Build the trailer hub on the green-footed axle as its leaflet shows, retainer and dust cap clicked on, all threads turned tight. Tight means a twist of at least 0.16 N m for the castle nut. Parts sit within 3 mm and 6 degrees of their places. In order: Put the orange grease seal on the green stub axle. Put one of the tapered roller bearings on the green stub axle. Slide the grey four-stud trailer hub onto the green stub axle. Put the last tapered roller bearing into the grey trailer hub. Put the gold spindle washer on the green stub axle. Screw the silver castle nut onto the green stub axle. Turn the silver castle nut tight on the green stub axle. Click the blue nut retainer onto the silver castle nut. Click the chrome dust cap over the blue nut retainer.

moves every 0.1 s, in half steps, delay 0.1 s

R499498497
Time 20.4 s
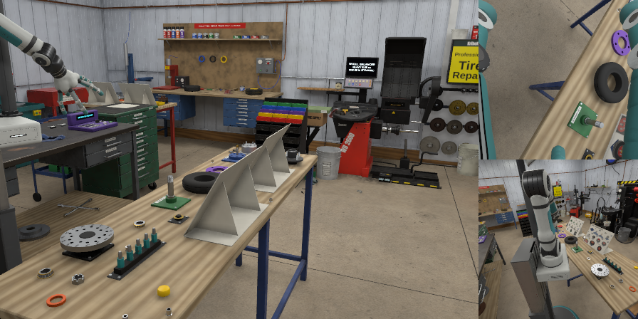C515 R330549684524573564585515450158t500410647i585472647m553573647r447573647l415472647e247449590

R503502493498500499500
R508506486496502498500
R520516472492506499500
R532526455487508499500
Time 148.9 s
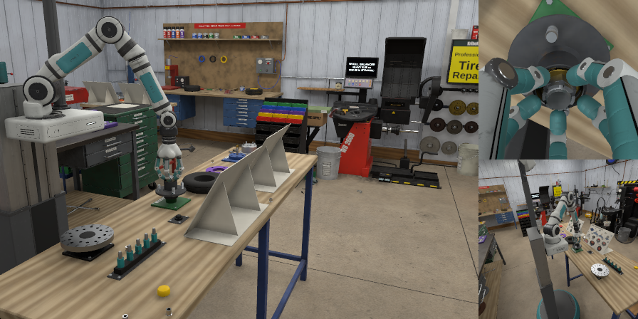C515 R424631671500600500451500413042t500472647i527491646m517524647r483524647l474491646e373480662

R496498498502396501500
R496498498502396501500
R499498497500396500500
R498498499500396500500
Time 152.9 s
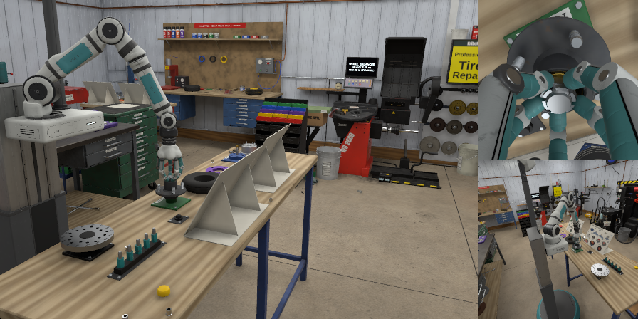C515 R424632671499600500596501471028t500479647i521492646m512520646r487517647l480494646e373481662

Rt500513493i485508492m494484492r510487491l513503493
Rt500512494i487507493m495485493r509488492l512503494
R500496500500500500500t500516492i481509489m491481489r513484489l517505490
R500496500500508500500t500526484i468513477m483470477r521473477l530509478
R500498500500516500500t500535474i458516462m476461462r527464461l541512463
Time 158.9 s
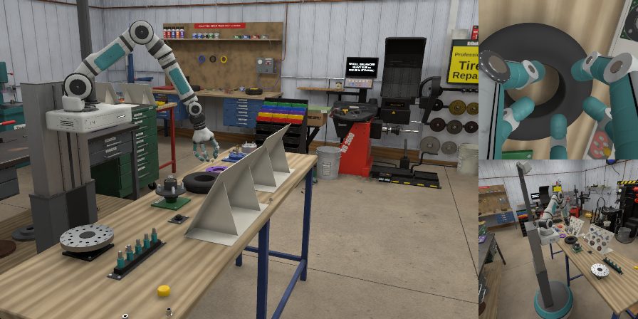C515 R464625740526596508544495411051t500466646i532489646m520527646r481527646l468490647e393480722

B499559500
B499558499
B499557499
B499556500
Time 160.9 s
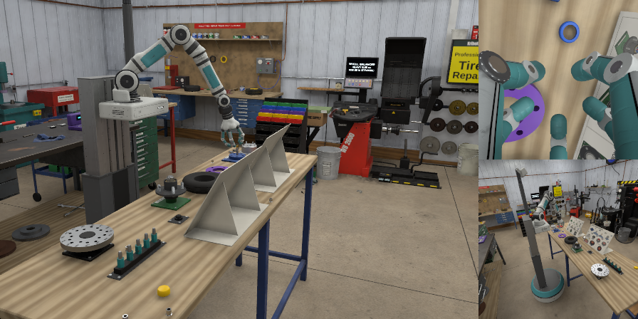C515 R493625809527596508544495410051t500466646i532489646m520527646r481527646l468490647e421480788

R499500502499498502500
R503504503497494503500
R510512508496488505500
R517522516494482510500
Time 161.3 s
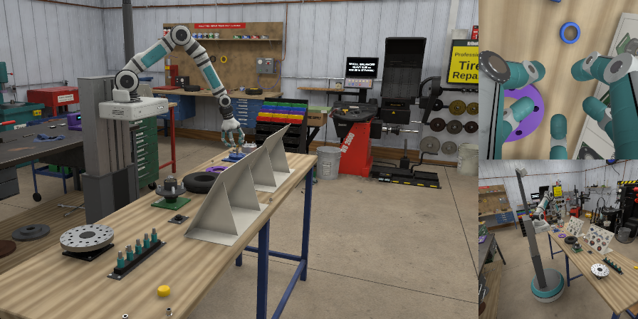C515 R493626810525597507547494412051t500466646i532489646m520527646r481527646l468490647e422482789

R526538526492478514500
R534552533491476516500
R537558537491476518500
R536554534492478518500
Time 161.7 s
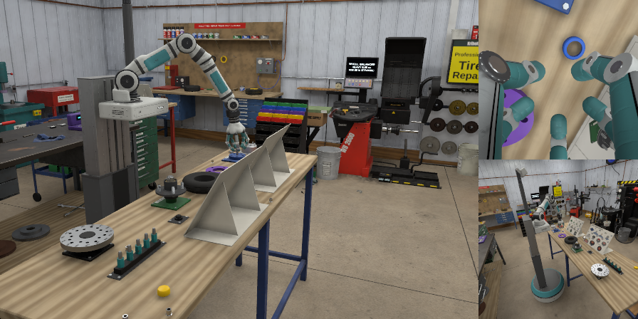C515 R500636816512599504562495421051t500466646i532489646m520527646r481527646l468490647e431497794

R527546528494482515500
R519536521496486509500
R514524514498490506500
R508514508498494504500
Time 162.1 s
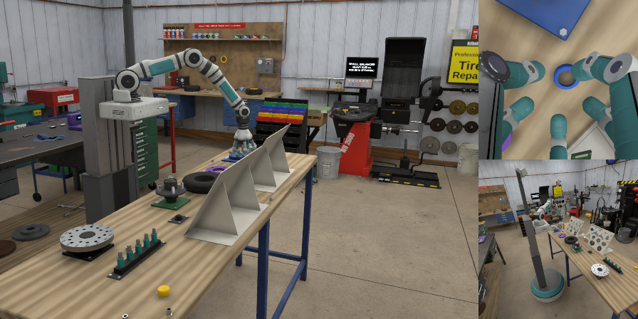C515 R506646822502600500572499430051t500466646i532489646m520527646r481527646l468490647e436512797

hold
hold
R498498499
hold
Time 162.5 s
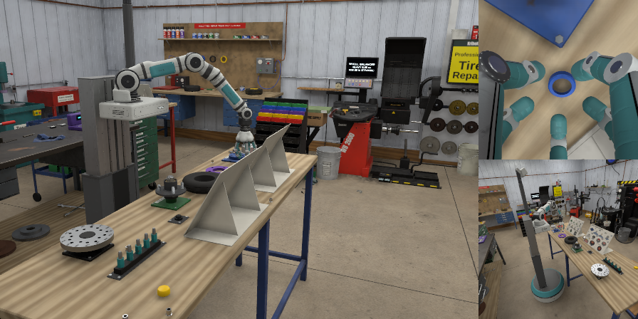C515 R507647822500600500573500432051t500466646i532489646m520527646r481527646l468490647e436514798

hold
R498504495
R500514489
R506528481
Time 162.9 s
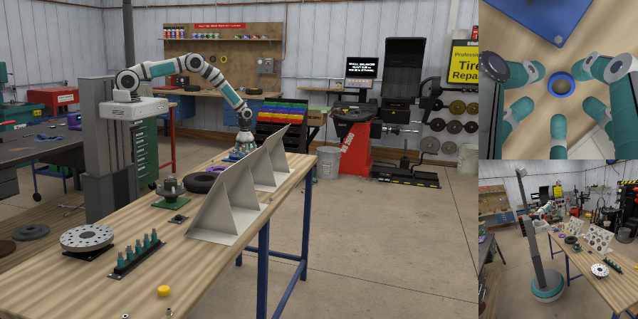C515 R507648822500600500573500431051t500466646i532489646m520527646r481527646l468490647e437515797

R509538478
R505536483
R501530492500500500500
R499522497
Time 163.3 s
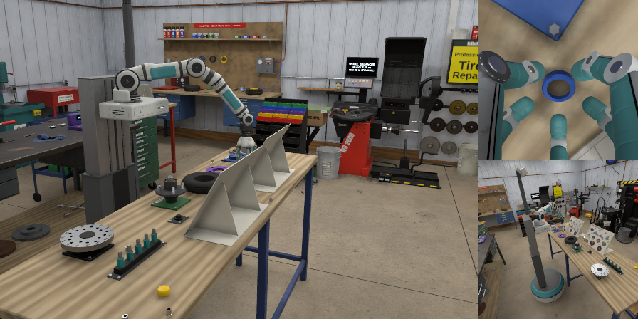C515 R509656818500600500573500431051t500466646i532489646m520527646r481527646l468490647e439523796

R496514498
hold
hold
R498500499t500503500i497501500m498498500r501497500l503501500
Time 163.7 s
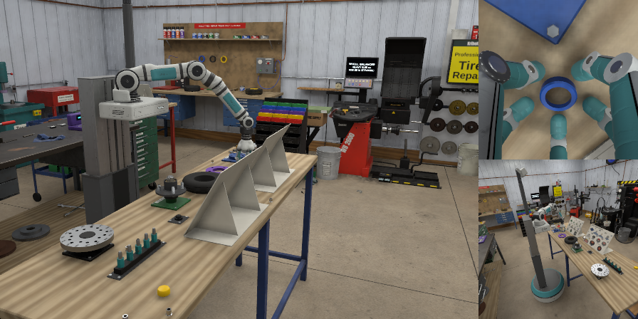C515 R509659818500600500573500431051t500466646i532489646m520527646r481527646l468490646e439524796

Rt500505500i496502500m497497500r502496500l504501500
Rl504501500
Rt500505500i496502500m498497500r503496500l504501500
Rt500504500i496501500m498497500l504501500
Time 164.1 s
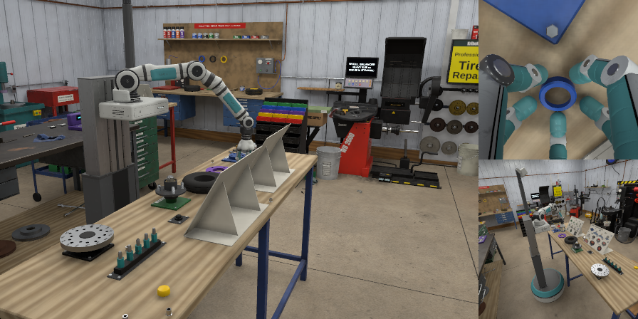C515 R509659818500600500573500431042t500472646i528491646m517524646r483523646l472491646e439525796

Rt500504500i496501500m498497500r503497500l504501500
Rt500504500i496501500m498497500r503496500l504501500
Rt500504500i496501500m498497500l504501500
Rt500500501i496501500m498497500r501499500l504502500
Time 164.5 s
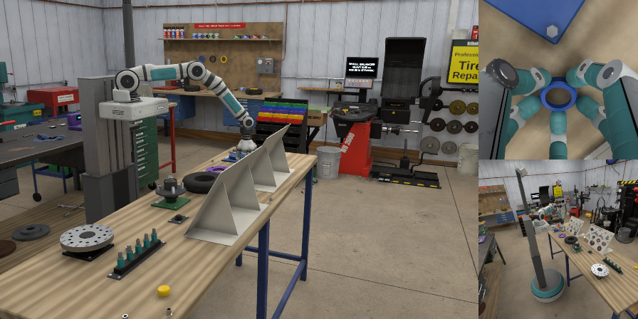C515 R509659818500600500573500431035t500475647i523492647m515521647r485521647l476492647e439525796

Rt500499500i496501500m499499500r500501500l502501500
Rt500503498i497501498m498497498r503496498l504501498
Rt500507497i493502496m496494496r505492496l508502496
R496496498t500506497
R496484498t500505498
R494464493502500496500m496495498r505494497
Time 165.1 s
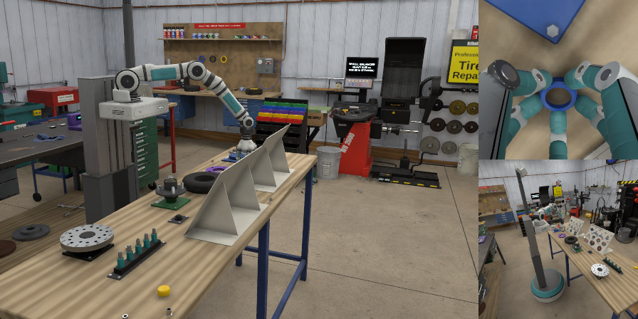C515 R509658818500600500573500431032t500477646i522493646m515520646r486520646l477492646e439523796

R487446484502498494500
R478444465505498489500
R469452444506498481500
R459460427505498472500
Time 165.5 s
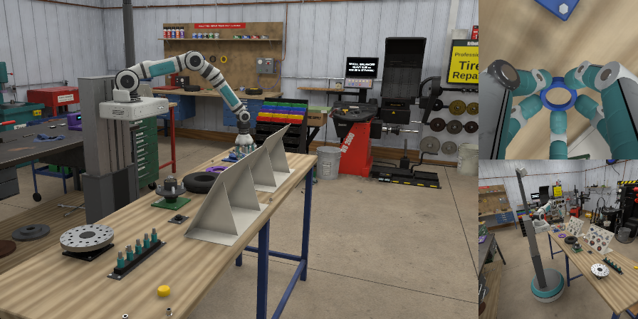C515 R505647811509600503573495432032t500476646i522493646m515520646r486520646l477492646e436507792

R452462417505496467500
R448462411503496467500
R447462409498496469500
R447464409494492472500
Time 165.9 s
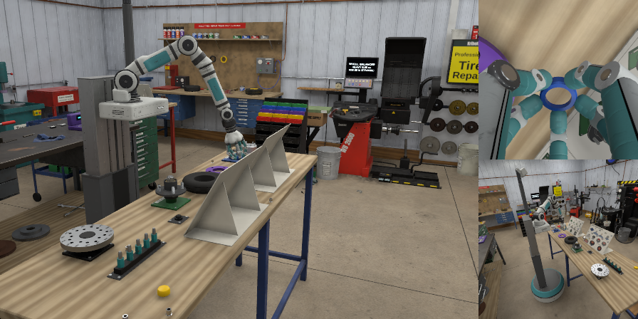C515 R496639792533594505572478434032t500476646i522493646m515520646r486520646l477492646e429489782

R447468409491490475500
R449470403488488478500
R448472405483486482500
R447472409479484487500
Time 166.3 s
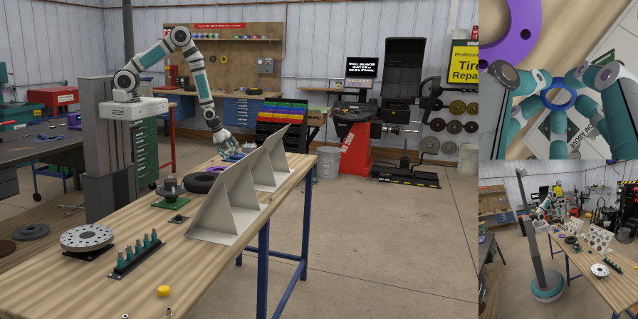C515 R484632770549587501573459446032t500476646i522493646m515520646r486520646l477492646e424480771

R445474408477482493500
R445478408475480498500
R445480408471478501500
R447480409470478505500
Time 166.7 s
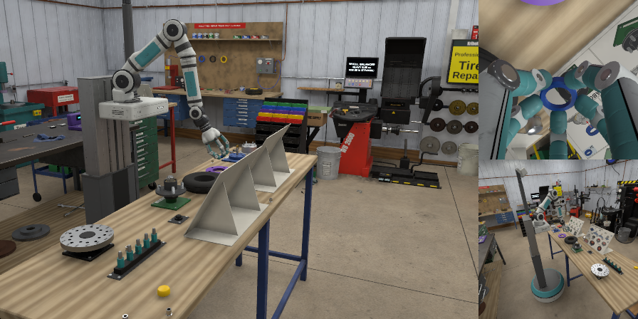C515 R473628753551586493579450464032t500476646i522493646m515520646r486520646l477492646e418475760

R447478409471478508500
R447480409473478508500
R447480409474480511500
R447482407477482514500
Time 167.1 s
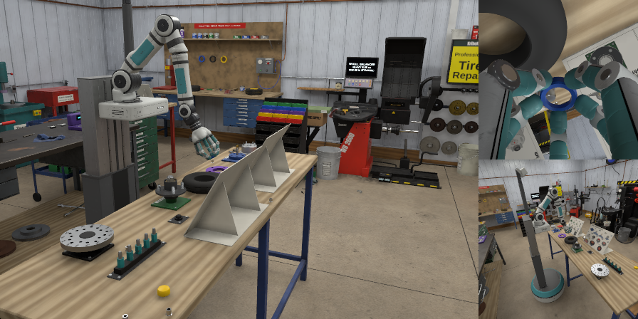C515 R462623733547587484586451488032t500476646i522493646m515520646r486520646l477492646e410470750

R447482407480484518500
R447484407485484522500
R447484407488486523500
R451484404492488525500
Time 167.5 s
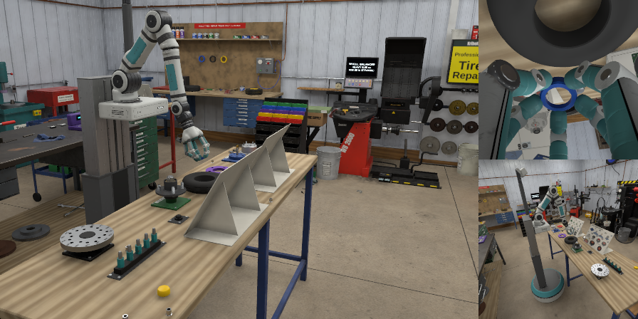C515 R451620712537591479593463504032t500476646i522493646m515520646r486520646l477492646e401466742

R451488404496490526500
R451488404502492527500
R449488403508492527500
R448490401513494527500
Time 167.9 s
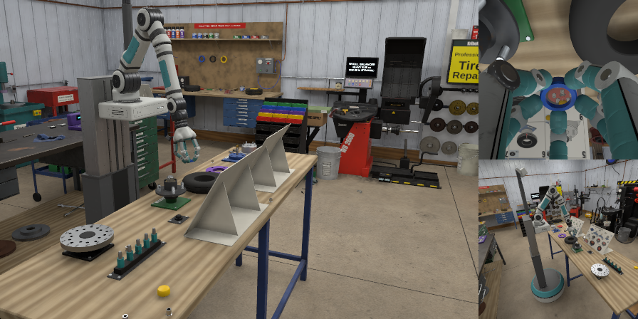C515 R440618692520596482598482511032t500476646i522493646m515520646r486520646l477492646e394466733

R449494403517496527500
R457496415519498523500t500505498i495503498l507502497
R465496432517498518500
R473496450512500513500
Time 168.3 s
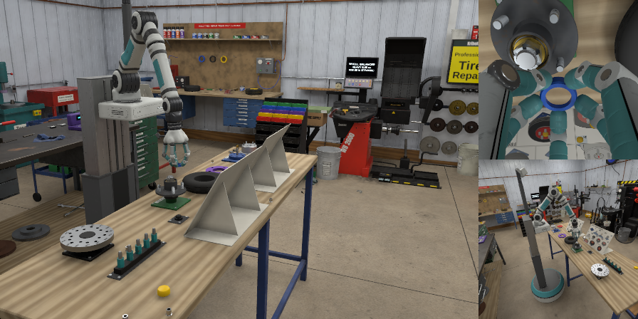C515 R430617674504600496599496512032t500477646i523493646m515520646r486520646l477492646e392471723

R482496471507500509500
R491498485505500504500
hold
hold
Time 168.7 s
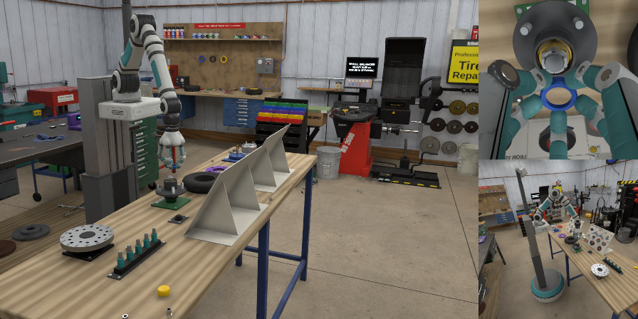C515 R428617670500600500599500512032t500477646i523493646m515520646r486520646l477492646e391473719

hold
hold
Ri494501498m496494497r505494497
R498498504
hold
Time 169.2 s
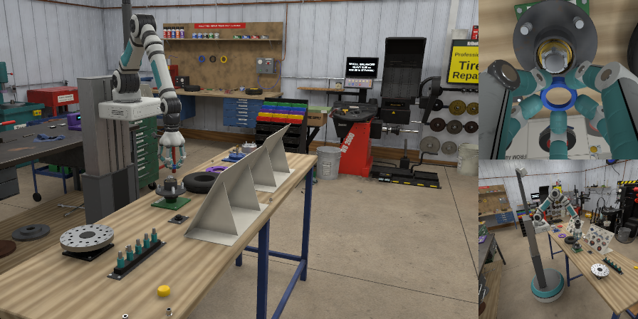C515 R428617670500600500599500512032t500476646i523493646m515520646r486520646l477492646e391473720

hold
hold
R493508501
R486520503
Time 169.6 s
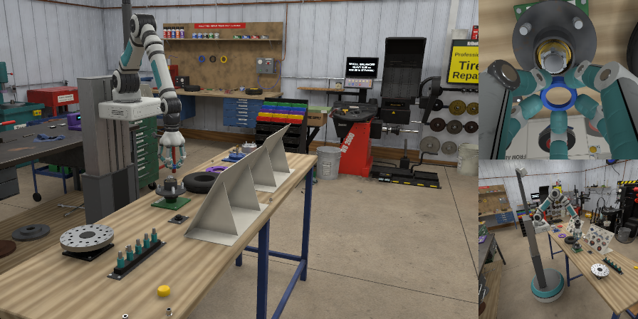C515 R427618670500600500599500512032t500476646i523492646m515520646r486520646l477493646e392473719

R481532503i494503497m495495497
R481538503
R487534501
R493526501
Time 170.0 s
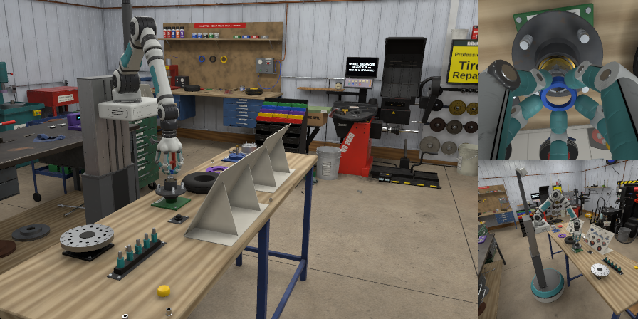C515 R424626670500600500599500512032t500476646i523493646m515520646r486520646l477493646e393477716

R497518501
R497514501
R497508501
hold
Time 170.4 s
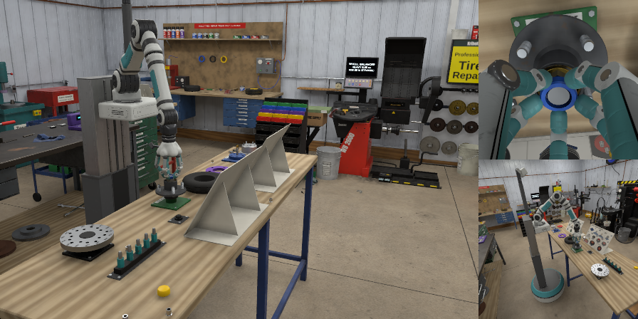C515 R424629670500600500599500512032t500477646i522493646m515520646r486520646l477493646e394479714

hold
R499502502t501514494i483506491m489485491r512484490l518505491
R499506502t501525485i469510478m480473478r520472477l532510478
R499512502t501533476i459514464m474465464r526464462l542513464
R499516502m474465464
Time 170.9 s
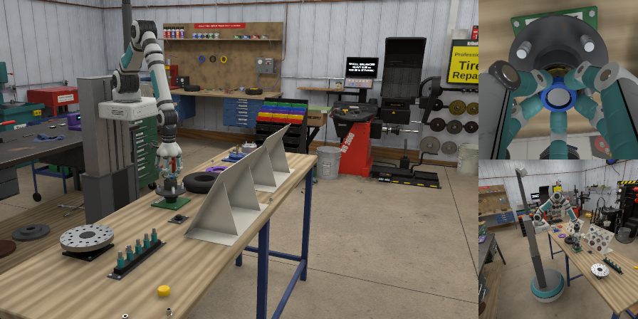C515 R424629670500600500599500512030t500478646i521493645m515518645r487519646l478493645e394480714

R499520502i460513466m474467466
R499524502i460513465m474467466r526464464
R499528502
R499530502
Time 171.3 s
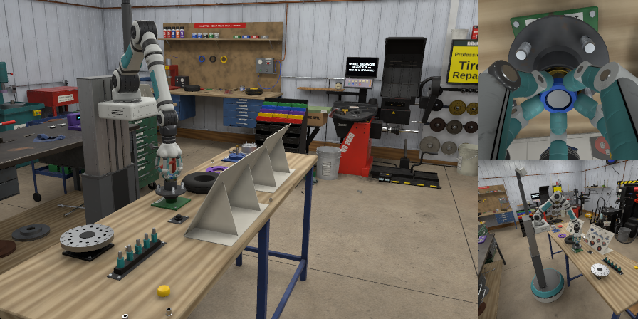C515 R424630671500600500599500512029t500479645i521493644m515518644r487519645l478494645e394480713

hold
hold
R500524500
R500518500
R500512500
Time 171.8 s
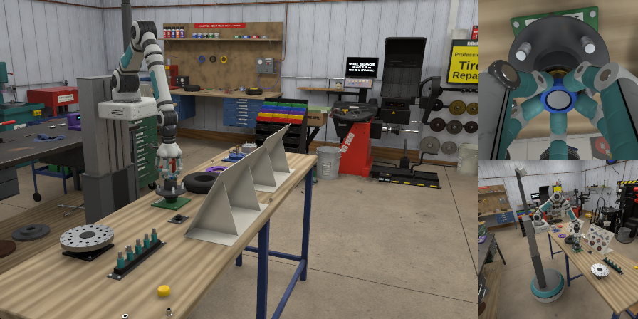C515 R424630671500600500599500512029t500479645i521493644m515518644r487519645l478494645e394480714

R500506500
R500500500
R500496500
R500496500
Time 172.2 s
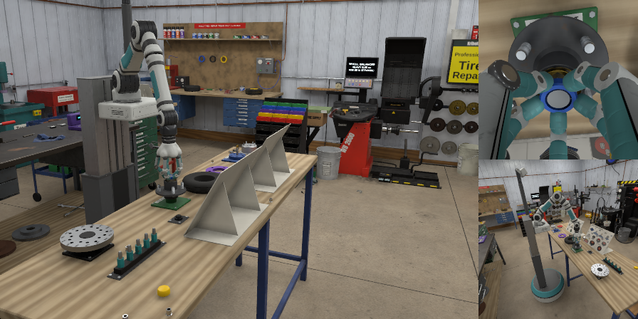C515 R424630671500600500599500512029t500478645i520493644m515518644r487519645l478494645e394480714

R500496500
hold
hold
Rt500521486i469510477m479476477r520472475l532509476
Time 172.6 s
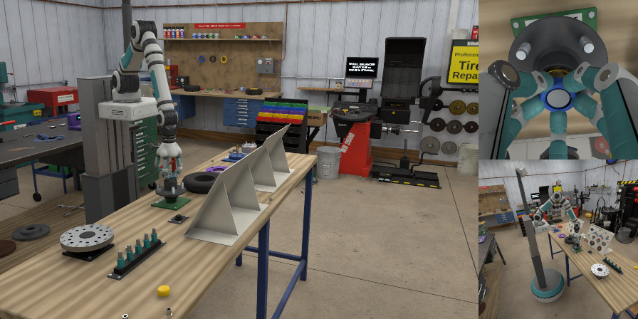C515 R424628671500600500599500512023t500483643i519493644m515515644r488517645l480495644e394479714

R499504502500502500500t500505498i489504494m492492494r507491494l511503494
R499502502t500496502i501500500m500501500r499502501l498499501
R499500502500498500500t500495502m500502500r498502501l497499501
R497492501t500495502i502500500m500503500r498503501
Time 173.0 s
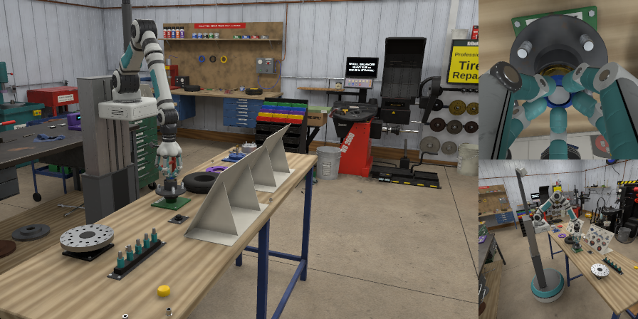C515 R424628671499600500599501511025t500482643i520493644m515515644r487517645l479495645e394479715

R499478502t500495502m501503500r498503501l497499500
R505456504499500497500t500494501i504499500m502504500r497505500l495498500
R514442508495498496500t500491501i509497501m505508501r495507501l492497501
R533448516490492492500t500488501i513496502m506511502r493509501l489496501
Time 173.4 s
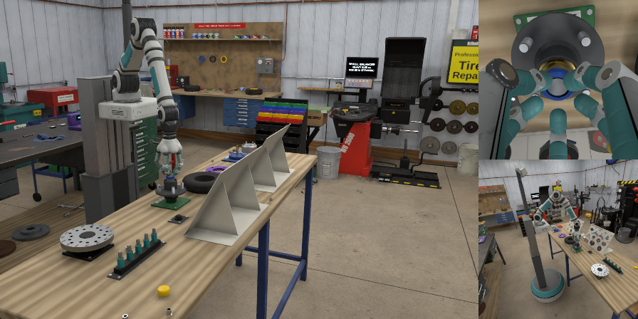C515 R425622671501600499599500512035t500475645i522492644m516519644r485521645l475493645e391473719

R554462522486488488500t500487501i513496502m507512502r493510501l489495501
R574472530483486484500l492496501
R587478536479482483500i506498500
R592488540481476483500i503499500m501502500
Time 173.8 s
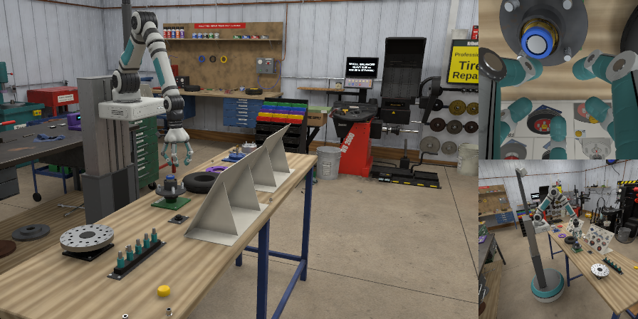C515 R439614676510599488597492522061t500461646i536488646m523531646r477531647l464488647e394469728

R593500543483472484500
R591516546487468488500l499500500
R589526547490466492500
R587534547492466494500
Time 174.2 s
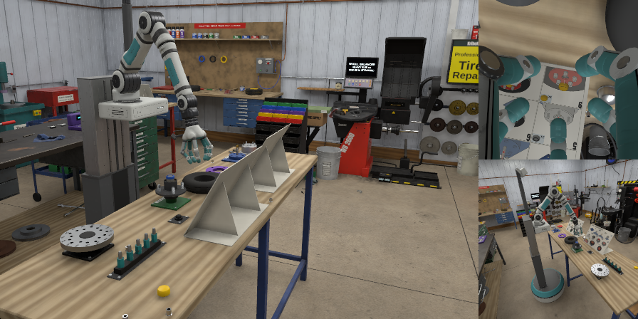C515 R460615685523595480589487544063t500460646i538488646m524532646r477532647l463488647e403472733

R587536547491466496500
R587536547491464496500
R586536542492464499500
R586536533496468505500
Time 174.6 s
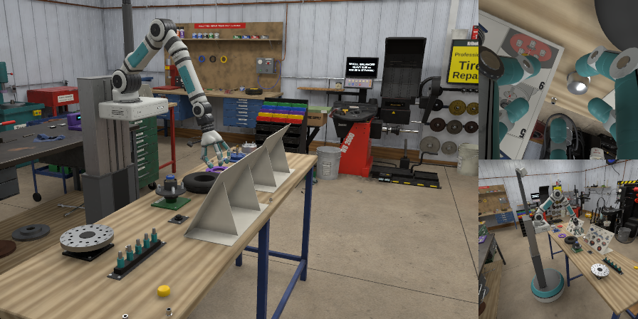C515 R480623694530593481574490566063t500460646i538488646m524532646r477532647l462488647e414481735

R585536524501472509500
R574530515502478512500
R558524507502484512500
R536514502503488508500
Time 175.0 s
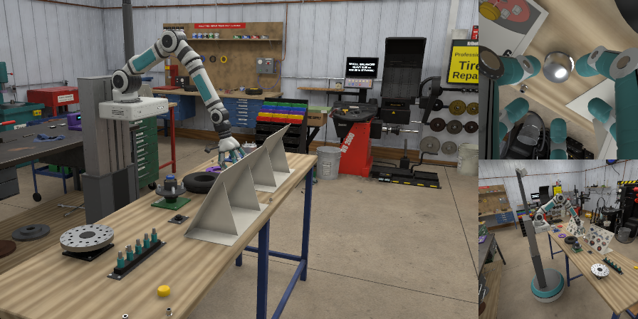C515 R499632699525596487560496580063t500460646i538488646m524532646r477532647l462488647e424493736

R520508499502494505500
R507502499
hold
hold
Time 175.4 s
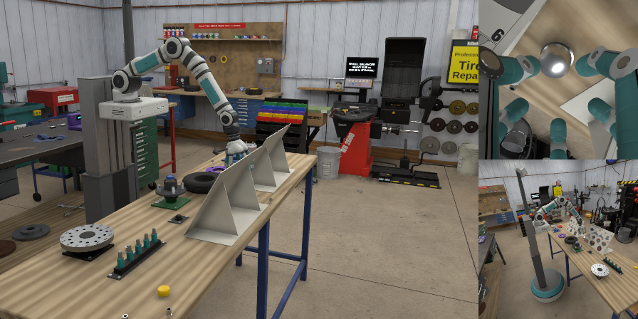C515 R501633699523597488558496582063t500460646i538488646m524532646r477532647l462488647e426496736

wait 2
R497498497
hold
R497498497
hold
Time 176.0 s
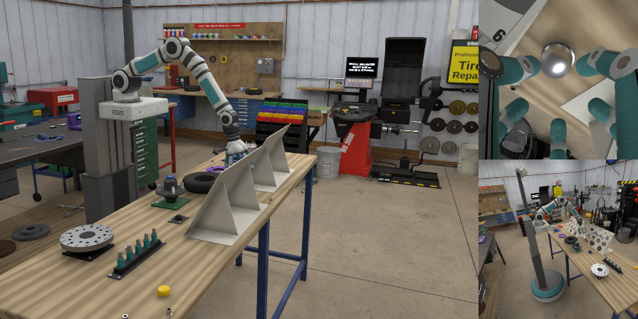C515 R501633699523597488558496582063t500460646i538488646m524532646r477532647l462488647e426496736

hold
hold
R501506498501500503500
R504516495504502506500
R509526493507508509500
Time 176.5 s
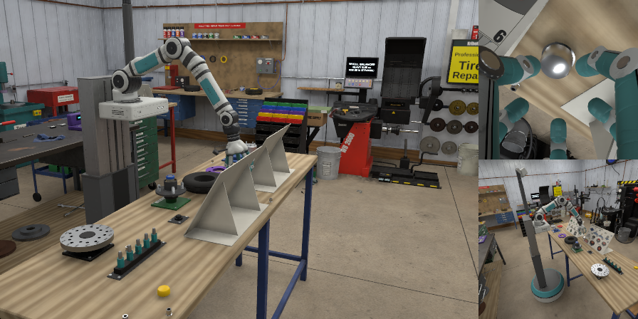C515 R502635699521597489558497581063t500460646i538488646m524532646r477532647l462488647e427498735

R513532490506512511500
R512534492506516511500
R509532493507518509500
R507530494508520508500
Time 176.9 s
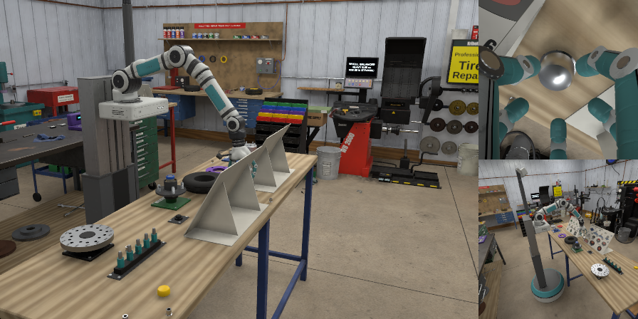C515 R505642697512599492566498575063t500460646i538488646m524532646r477532647l462488647e431509733

R506528496506520507500
R506528496506520507500
R505526498507522505500
R503524497505522504500
